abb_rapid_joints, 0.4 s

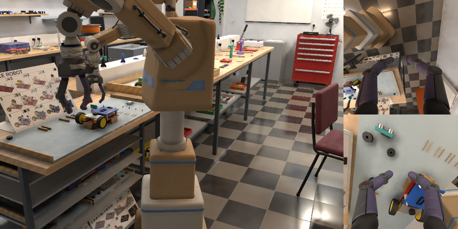R joints 99 56 -125 79 -64 9 -58, 389 -493 91, -1 -1 -100, -99 15 0, 34, tips 0 -26 146, 0 24 147. L joints 140 46 -122 127 -75 30 37, 308 307 301, 0 0 -100, 63 78 0, 31, tips 0 24 146, 0 -23 147. Torso joints 607. Base. Camera 88 1237 588, -6 -95 -32, -100 6 2
T_ROB_R: MoveAbsJ [98.6,56.1,-124.8,78.8,-63.8,9.1,-57.6], vmax, fine, tool0;
T_ROB_R: g_MoveTo 33.8;
T_ROB_R: Set_thumb [0.0,-26.0,146.3];
T_ROB_R: Set_index [0.0,24.4,146.7];
T_ROB_L: MoveAbsJ [140.0,46.3,-121.6,127.5,-75.1,29.8,37.1], vmax, fine, tool0;
T_ROB_L: g_MoveTo 30.6;
T_ROB_L: Set_thumb [0.0,23.9,145.8];
T_ROB_L: Set_index [0.0,-23.3,146.8];
Set_torso [606.8];
Set_base [0.0,0.0,0.0];

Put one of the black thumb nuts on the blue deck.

T_ROB_R: MoveAbsJ [96.6,52.7,-127.3,67.1,-61.4,15.2,-69.0], vmax, fine, tool0;
T_ROB_R: g_MoveTo 34.2;
T_ROB_R: Set_thumb [0.0,-25.6,146.5];
T_ROB_R: Set_index [0.0,25.1,146.8];
T_ROB_L: MoveAbsJ [140.0,46.2,-121.6,127.4,-75.1,29.8,37.1], vmax, fine, tool0;
T_ROB_L: g_MoveTo 30.9;
T_ROB_L: Set_index [0.0,-23.7,147.0];
